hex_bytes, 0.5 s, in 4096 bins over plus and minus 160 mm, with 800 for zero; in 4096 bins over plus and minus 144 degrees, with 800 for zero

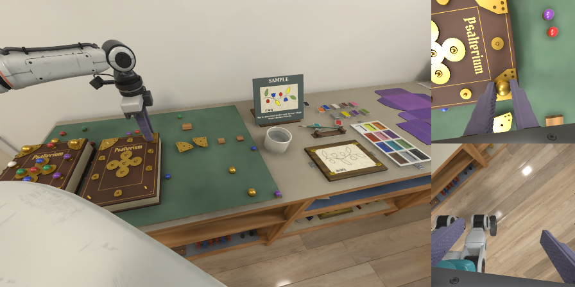R 385 188 -7, 0 100 0, 80 0 -60, 128. L -236 396 427, 0 100 0, -20 0 98, 24. Base. Head 27 46. Camera 483, 0 72 69, 100 0 0

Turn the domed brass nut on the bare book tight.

8008008008008008000007FD7FC7FD7FF7FF9A0FFF800800800800800
